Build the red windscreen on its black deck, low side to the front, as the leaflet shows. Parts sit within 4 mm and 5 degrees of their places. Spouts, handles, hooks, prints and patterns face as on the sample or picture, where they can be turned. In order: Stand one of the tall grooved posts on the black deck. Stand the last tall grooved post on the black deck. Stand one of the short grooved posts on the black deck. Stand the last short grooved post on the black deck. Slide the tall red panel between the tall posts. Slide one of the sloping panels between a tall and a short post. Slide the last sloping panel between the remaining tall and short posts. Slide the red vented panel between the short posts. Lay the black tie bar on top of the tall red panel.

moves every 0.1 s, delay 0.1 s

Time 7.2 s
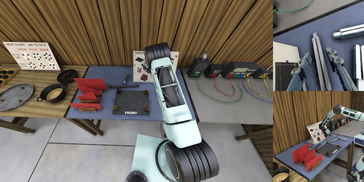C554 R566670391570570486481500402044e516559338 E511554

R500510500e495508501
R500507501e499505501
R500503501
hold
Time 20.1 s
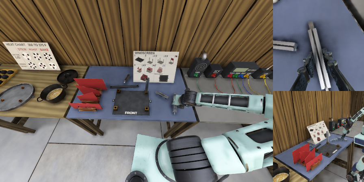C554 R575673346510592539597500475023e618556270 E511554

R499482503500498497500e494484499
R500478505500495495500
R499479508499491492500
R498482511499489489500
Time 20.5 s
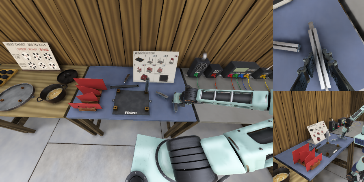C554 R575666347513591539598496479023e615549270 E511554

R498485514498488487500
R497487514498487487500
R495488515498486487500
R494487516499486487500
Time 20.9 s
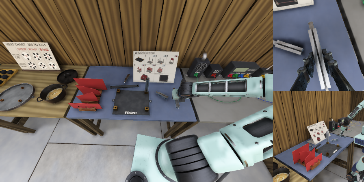C554 R574660353522589539597478497023e607540279 E511554

R492486516499487486500e483490523
R490485515498487486500
R488484515498487487500
R486484516498486487500
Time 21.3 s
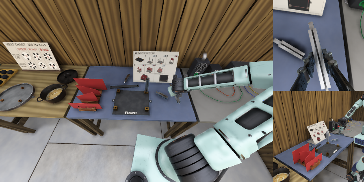C554 R570653361532584543588456520023e596533292 E511554

R486484515499486487500
R484483515499487487500
R482482514499487486500
R480482514498487486500e477493517
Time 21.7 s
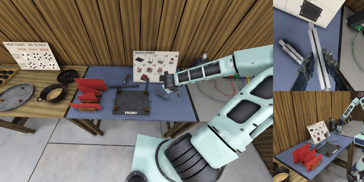C554 R564647367538579547574443536023e589529298 E511554

R478482513498487487500
R476481513498486487500
R476481511499486487500
R475481511499487487500
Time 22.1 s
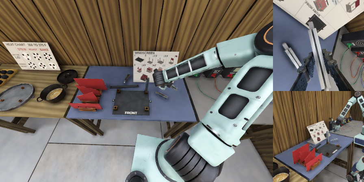C554 R555639373544572553552431551023e578526304 E511554

R473481510498487487500e476494511
R472481509498486486500e477495510
R472481508499486486500e476495507
R471481508499487487500e476494505
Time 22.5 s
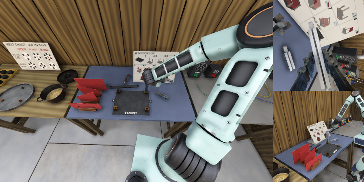C554 R542630377546564562522424562023e565523310 E511554

R469480507498487487500e476494504
R469481506498487487500e478494504
R470481505499486487500e478495503
R468482504499486486500e478495502
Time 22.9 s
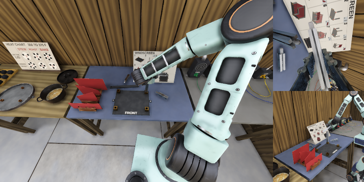C554 R531623380546558568498424566023e557520311 E511554

R468485503498486486500e479498503
R468490502498486487500
R468495502499487487500
R468500501499487487500
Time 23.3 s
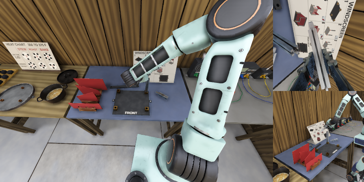C554 R517617382542551576469430564023e548519313 E511554

R467504500498487487500
R468507499498487487500e480511514
R468508498498486487500e480513513
R467509498498486487500e478512511
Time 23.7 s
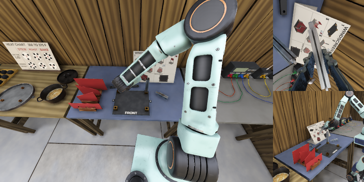C554 R501619382535544583440442556023e536525320 E511554

R467509497498486487500e477511509
R467509497498486487500e477511507
R468510496498486487500e478511506
R468511495498487487500e477511506
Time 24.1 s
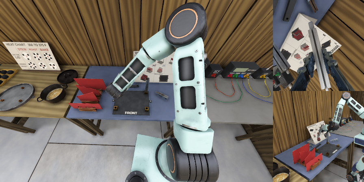C554 R486623381526541588420458543023e526529323 E511554

R468512494498487487500e477512505
R468513494498486487500
R469514493498486487500
R469514492498486487500
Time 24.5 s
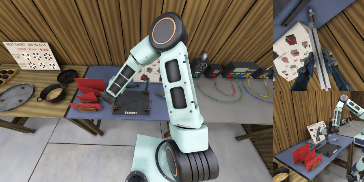C554 R472628379516539591406477526023e516534325 E511554

R471517492498487487500
R474518493499488489500
R480519494499491492500
R486518495499494494500e488516506
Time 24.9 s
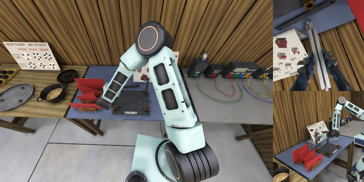C554 R461635376507539592401494510023e509538326 E511554

R493515497
R498510500500499499500
hold
hold
